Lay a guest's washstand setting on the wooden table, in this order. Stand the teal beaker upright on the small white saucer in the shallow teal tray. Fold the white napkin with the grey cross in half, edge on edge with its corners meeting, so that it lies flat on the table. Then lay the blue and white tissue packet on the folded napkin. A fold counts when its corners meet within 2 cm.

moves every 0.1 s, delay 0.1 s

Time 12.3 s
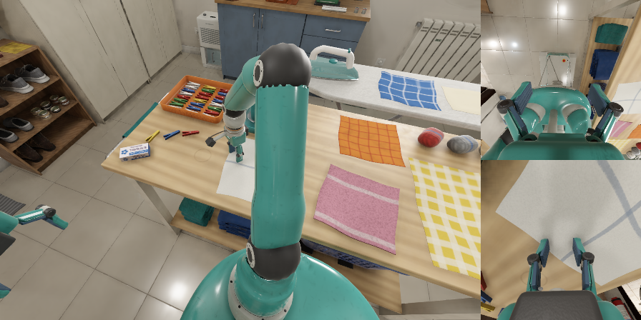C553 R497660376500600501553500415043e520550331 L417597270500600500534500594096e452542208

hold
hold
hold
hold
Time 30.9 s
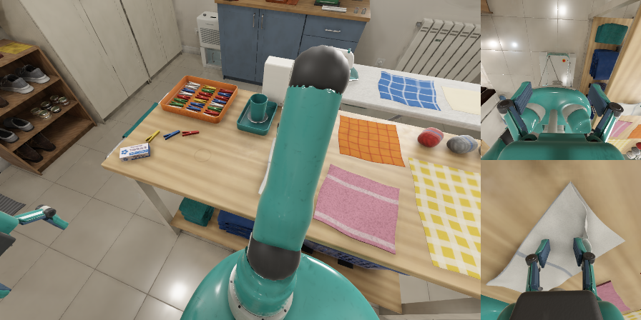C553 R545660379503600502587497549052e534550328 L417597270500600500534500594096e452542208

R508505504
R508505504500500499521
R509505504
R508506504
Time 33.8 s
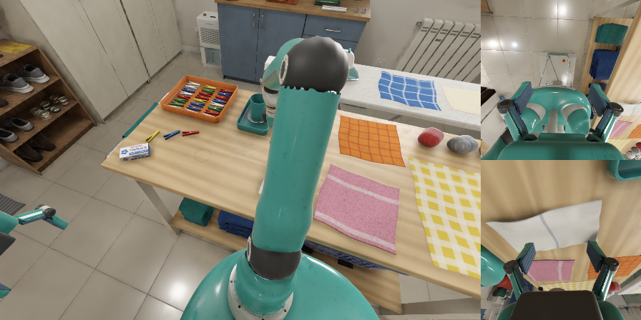C553 R539641376521597491548497588083e529544321 L417597270500600500534500594096e452542207

R525514513510536510460
R521520512508530508460
R516526509506522506500
R508527505503512503500
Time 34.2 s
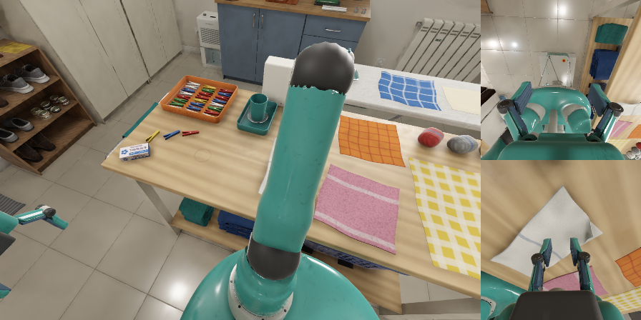C553 R549648382504600498585498552026e534548326 L417597270500600500534500594096e452542208

R502524501
R500517499
R500510499
R500504500
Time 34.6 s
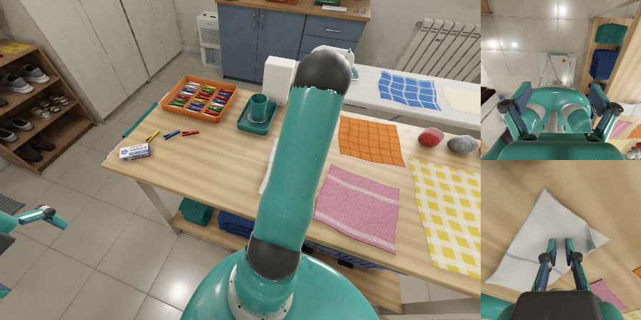C553 R551659383501600500590499543016e537553331 L417597270500600500534500594096e452542207

hold
hold
R503503501500499500515
R506504503500499499530
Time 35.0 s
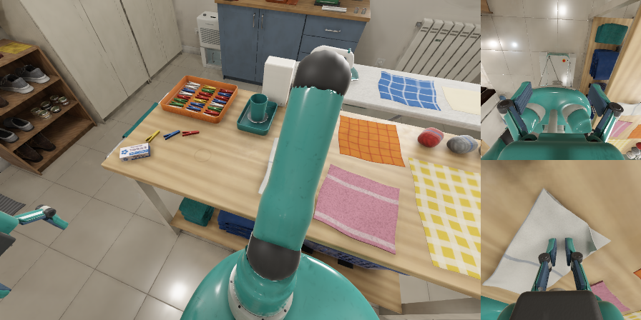C553 R551659383501600500590499543016e537553331 L417597270500600500534500594096e452542208

R509505504500499499500
R510506504500499500540
R510507504500500500539
R509508503500500499540
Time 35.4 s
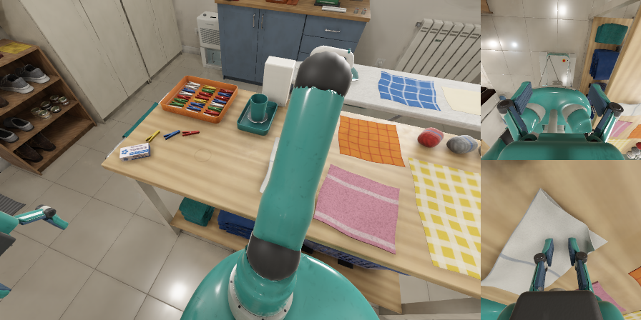C553 R554659385500600501590499544033e538554332 L417597270500600500534500594096e452542208

R508508503500500499531
R508508503500500499531
R509507503
R509505504
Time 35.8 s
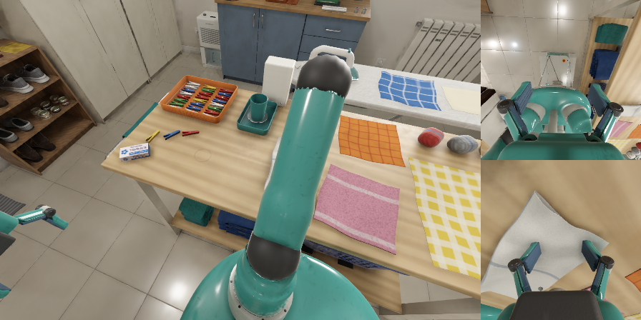C553 R558662386501600501590499544086e540557334 L417597270500600500534500594096e452542207

hold
R502503501
hold
hold
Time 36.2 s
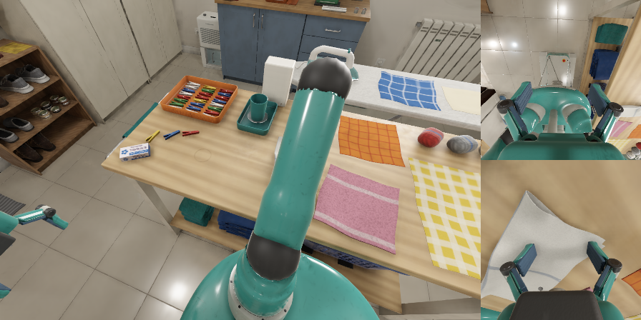C553 R560663387501600501590499544092e541558335 L417597270500600500534500594096e452542208

R502494501500500500503
R502484501499499500500
R498471499499495498500
R492463495498490497500
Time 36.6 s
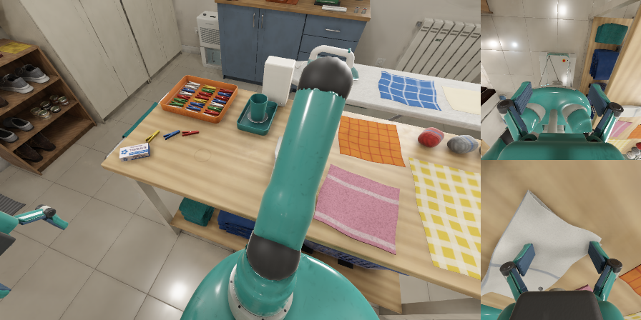C553 R560660387501600500590499544096e540557334 L417597270500600500534500594096e452542207

R481467489495482495500
R473476485493474493500
R469481484492470492500
R468482483492471491500
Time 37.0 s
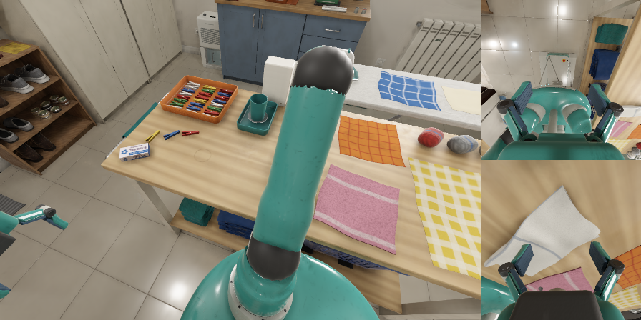C553 R553647383509600496575496566096e534549327 L417597270500600500534500594096e452542207

R470483484492472492500
R474485485492475493500
R480489489494481495500
R486492493496487497500
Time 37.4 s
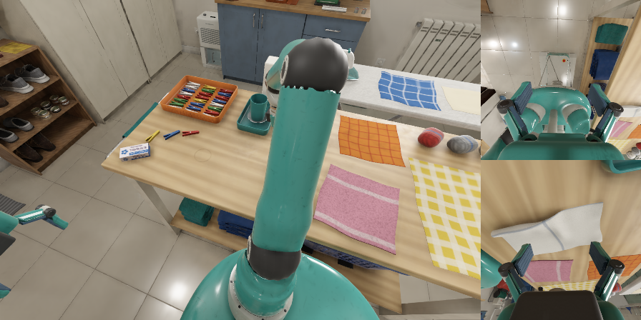C553 R540640376524597491541498591096e529544321 L417597270500600500534500594096e452542208

R493495496498494499500
hold
R500499500500500500500
hold
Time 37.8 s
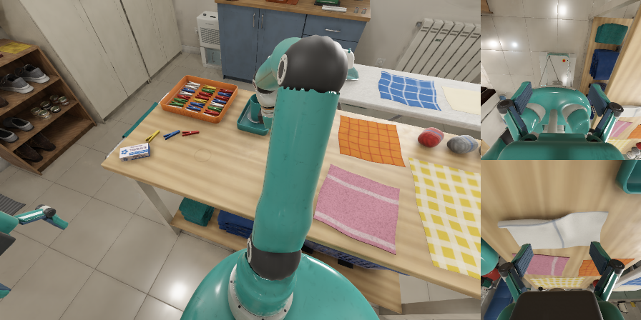C553 R536638374528596491529500596096e528543319 L417597270500600500534500594096e452542207

hold
R502501493501507501494
R503502486501515502482
R504503480502524502500
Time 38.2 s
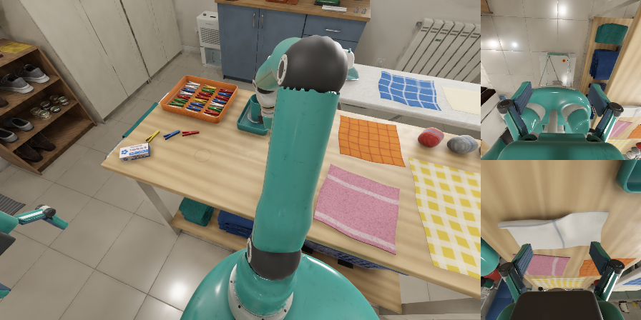C553 R536638373528596491533500594096e528543319 L417597270500600500534500594096e452542207

R505504475504532502472
R505505473504536502500
R506504472504538503480
R506504473504538503500
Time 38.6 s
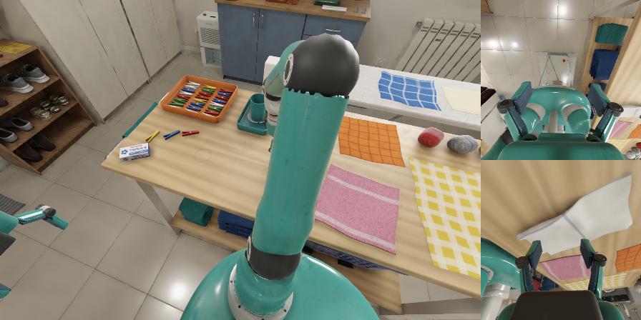C553 R538641363519597485570497571067e529541314 L417597270500600500534500594096e452542208

R505504473504538503482
R504504473504538503500
R505504474504538503483
R505505474504538503500
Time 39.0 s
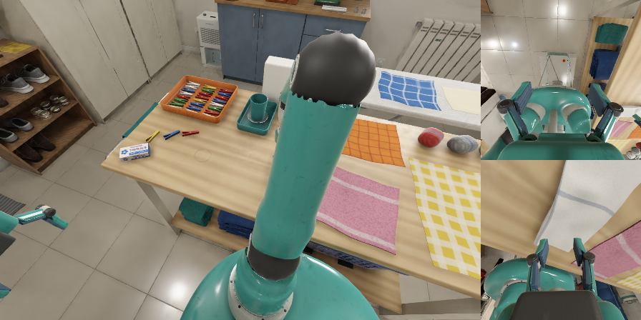C553 R540643351505599484598498520044e530537307 L417597270500600500534500594096e452542208

R505505473504538503481
R506505472504537503500
R506507473503535502487
R504516479502528502500
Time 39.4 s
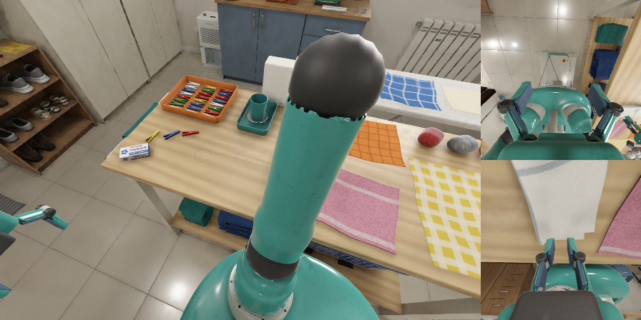C553 R543646339493599492593504463020e527535300 L417597270500600500534500594096e452542208

R503523486502518501500
R502524492501508500500
R501520497
R500514499
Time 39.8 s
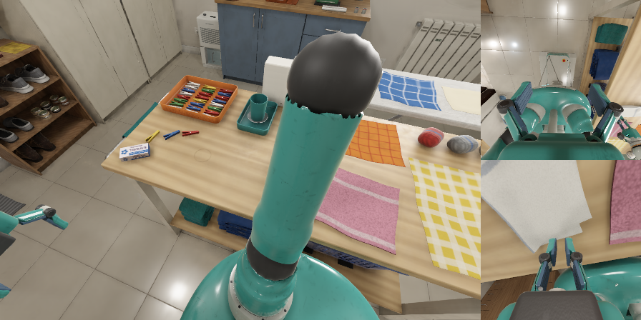C553 R544655333489599497578507438015e528536303 L417597270500600500534500594096e452542207

R500509500
R500504500
hold
hold
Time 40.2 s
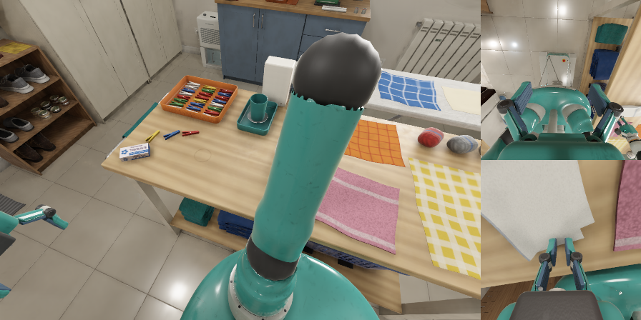C553 R544659333490599497578506438015e531538307 L417597270500600500534500594096e452542208

R496503504499500501516
R493504507500500501531
R492504507500500501500
R492505507500500501536
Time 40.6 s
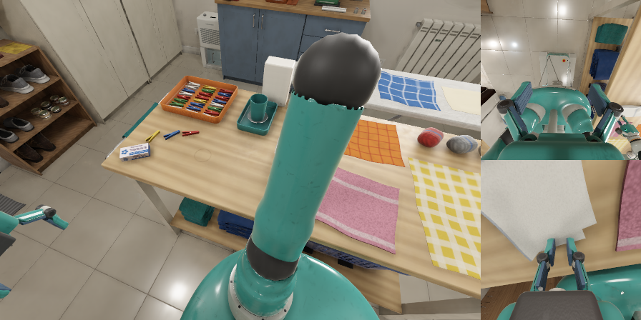C553 R543659334490599497578506438025e531538308 L417597270500600500534500594096e452542208

R492505507
R493504507500500501524
R492504506
R492504506500499501523
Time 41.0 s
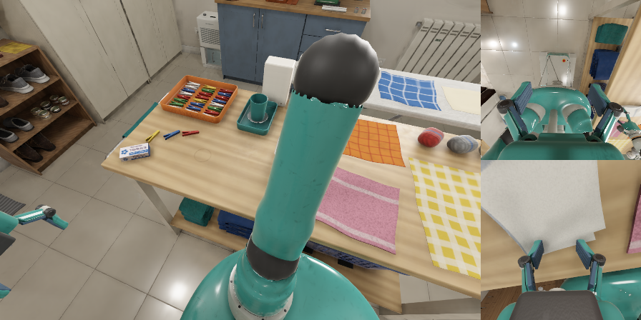C553 R540660336490599497578506437068e531538309 L417597270500600500534500594096e452542208

R492504505
R493505505
R495502503
R497501502
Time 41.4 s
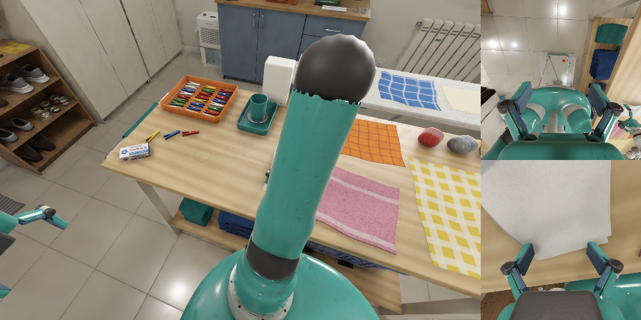C553 R537662339490599496578506438093e532540312 L417597270500600500534500594096e452542208

R499501501501500501500
hold
hold
R498490502
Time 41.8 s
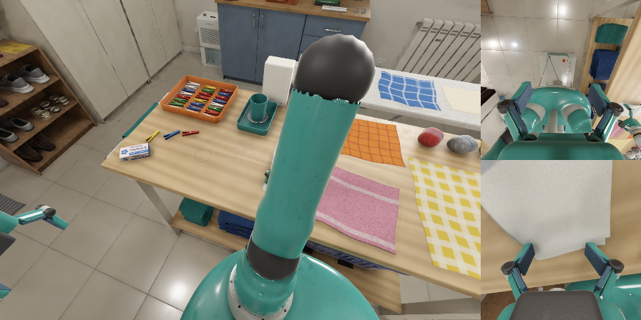C553 R536663339490599497578506438092e532540312 L417597270500600500534500594096e452542208

R497479504500499501500
R498469509499490500504
R500466516498480499500
R503473521497472498500
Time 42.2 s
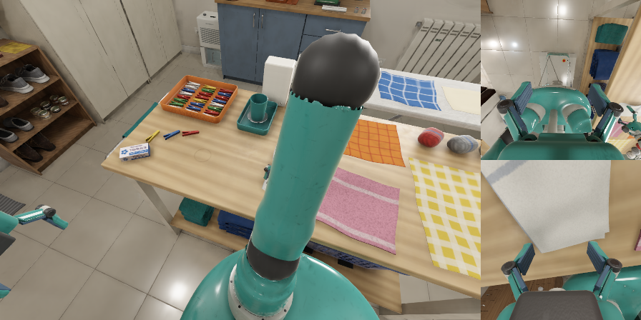C553 R535655341490599496582506443092e530537306 L417597270500600500534500594096e452542208

R504484524496467498500
R504490525496464498500
R503491524496463498500
R503491523496463497500
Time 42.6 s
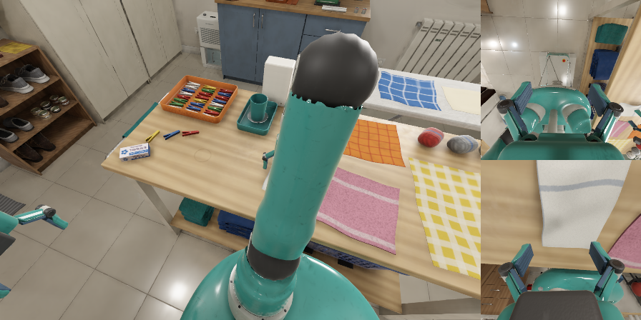C553 R537647351497599488599501486096e530538308 L417597270500600500534500594096e452542207

R503491523496464497500
R504492523497464497500
R504492523497464498500
R503491523496464498500
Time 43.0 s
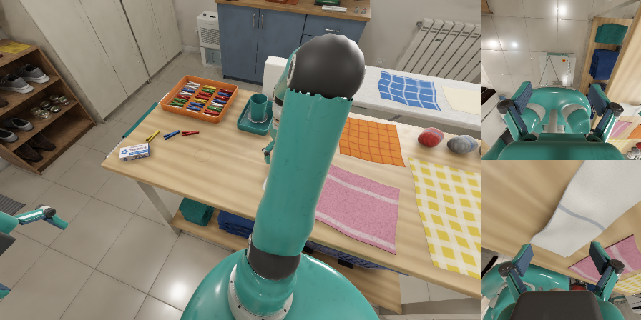C553 R538643361510598484591498541096e530541314 L417597270500600500534500594096e452542207

R503491524496465497500
R503491525497466497500
R504491524497468498500
R503493518498474498500
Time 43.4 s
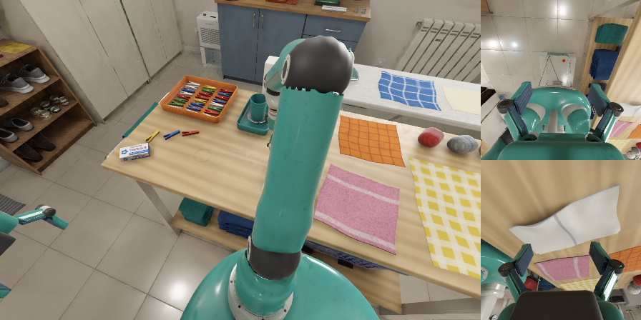C553 R539640371522597486558499582096e529543319 L417597270500600500534500594096e452542207

R502495513499482499500
R501497507
R501498502500498500500
hold
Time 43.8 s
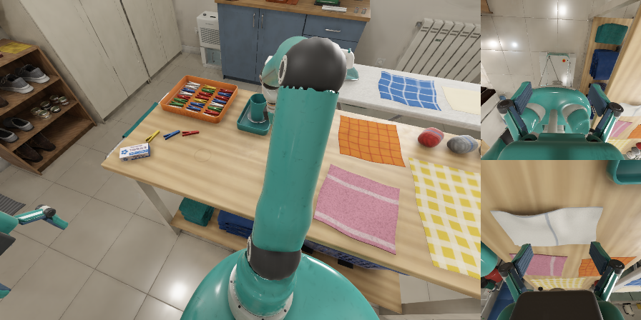C553 R540638377526596491533500595096e529544321 L417597270500600500534500594096e452542207

hold
R490497500
R479495500500500500497
R465493501
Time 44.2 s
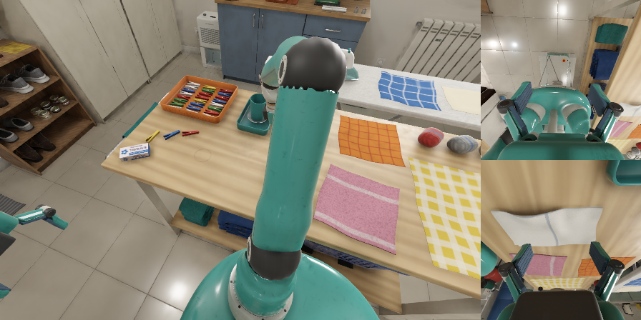C553 R538637377526596491532500595096e528544321 L417597270500600500534500594096e451542207

R455492501500500500495
R450491501
R448491501
R447491501
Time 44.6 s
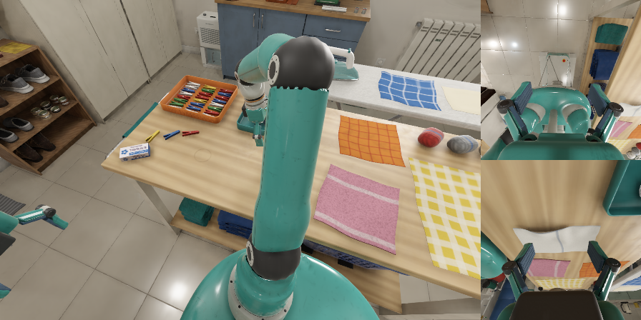C553 R520634378527596491532500595091e524545322 L417597270500600500534500594096e452542207

R447491501500500501496
R446492501500499502500
R446494501500498502500
R447496501500497503500
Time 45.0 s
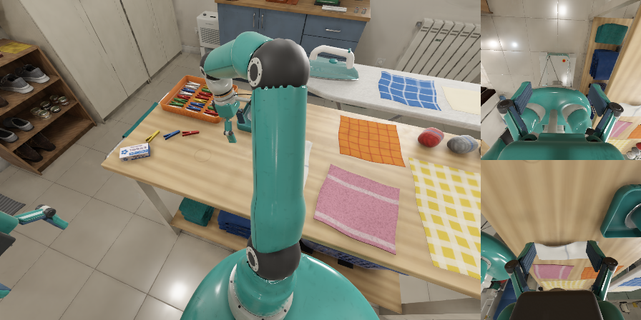C553 R497631378526596492531500595087e516547326 L417597270500600500534500594096e452542207

R447497501500496505500
R446499501500494506500
R446500501500493506497
R446502501500492507500
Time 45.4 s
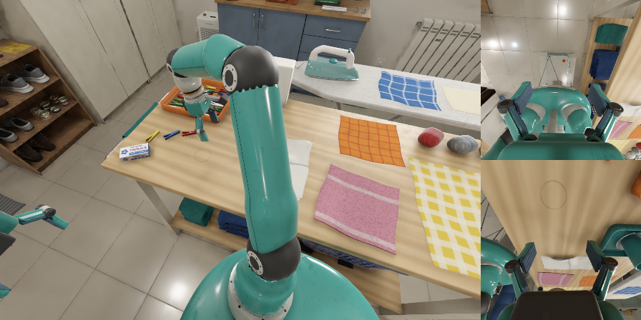C553 R473630378522597493525501597087e505552330 L417597270500600500534500594096e452542207

R446503502500491508500
R446504502500490509500
R447506501501489510500
R447508501501488511500
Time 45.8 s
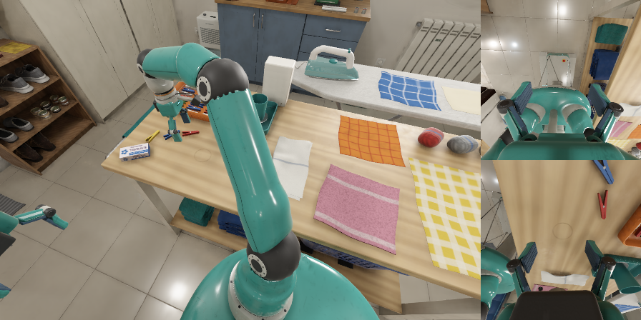C553 R449631379512599495512504599084e493559333 L417597270500600500534500594096e452542207

R446508502501487512500
R446509502500487512500
R447509502500487512500
R449509502501487512500
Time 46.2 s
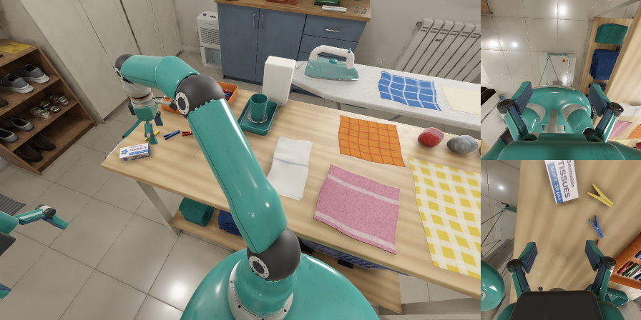C553 R425635379497600496493504600084e481568335 L417597270500600500534500594096e452542207

R452508502501488511500
R463506502501491509500
R475504501501494506500
R488501501501496504500
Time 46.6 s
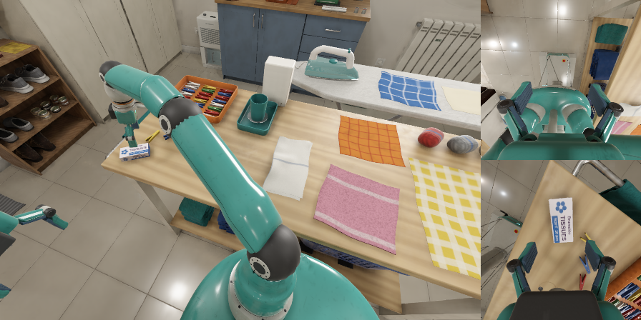C553 R405639379483598495475501597084e470581336 L417597270500600500534500594096e452542207

hold
R501498501500500501500
hold
R501499501
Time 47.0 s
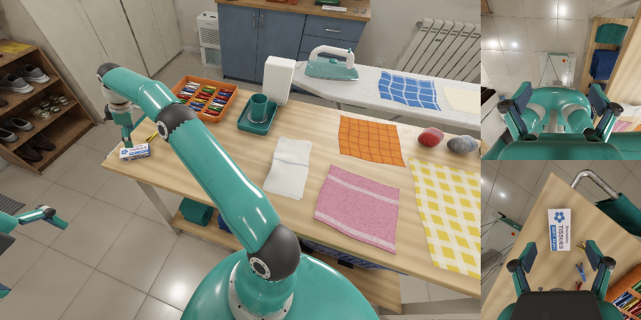C553 R402639379480598495472500596084e468584336 L417597270500600500534500594096e452542207

hold
R500500500
R498508498
R496518497500501500500
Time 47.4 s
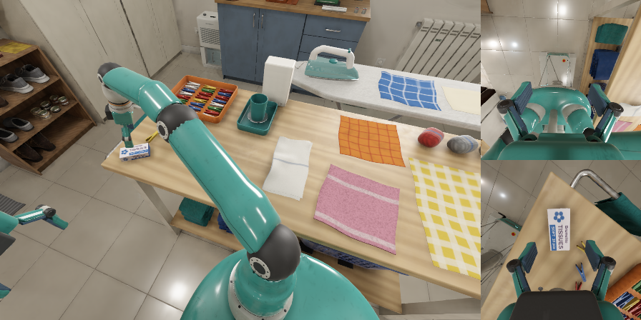C553 R402640380480598494472500596084e468584336 L417597270500600500534500594096e452542207

R495529497
R495535498500501500500
R497531498
R499522499
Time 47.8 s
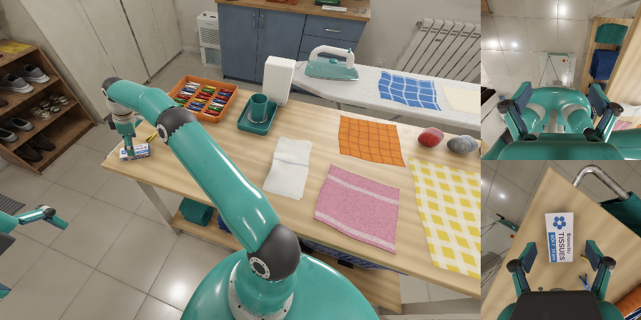C553 R400652379480598494473500596084e467587336 L417597270500600500534500594096e452542207

R501511500
hold
hold
R500498500500500501460
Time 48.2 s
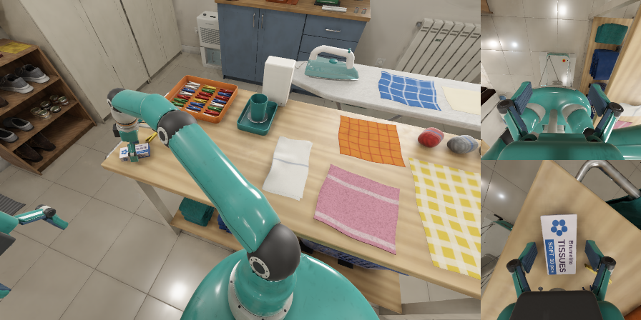C553 R400658378480598495474500596084e466589337 L417597270500600500534500594096e452542207

R500498499500500500460
R501498499500500500460
hold
R501498500500500500460
